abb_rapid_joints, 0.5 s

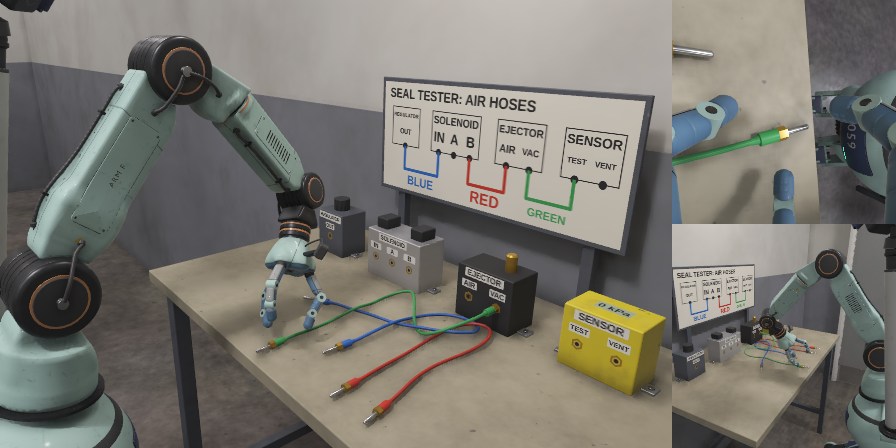R joints -3 20 110 155 -73 46, 314 -83 906, -47 -42 -78, -82 53 21, 76, tips 0 -46 147, 39 23 147, -40 23 146. Torso joints 196. Base. Camera -160 -843 1388, 59 75 -32, 79 -62 0
MoveAbsJ [-2.9,19.8,110.4,155.1,-73.3,46.1], vmax, fine, tool0;
g_MoveTo 75.8;
Set_thumb [0.0,-46.1,146.6];
Set_index [39.5,22.9,146.7];
Set_middle [-39.8,22.8,146.4];
Set_torso [196.0];
Set_base [0.0,0.0,0.0];

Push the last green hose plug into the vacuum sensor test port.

MoveAbsJ [-1.6,18.6,116.2,149.6,-64.8,51.6], vmax, fine, tool0;
g_MoveTo 76.0;
Set_thumb [0.0,-45.6,146.7];
Set_index [39.4,23.1,146.7];
Set_middle [-39.5,22.7,146.5];
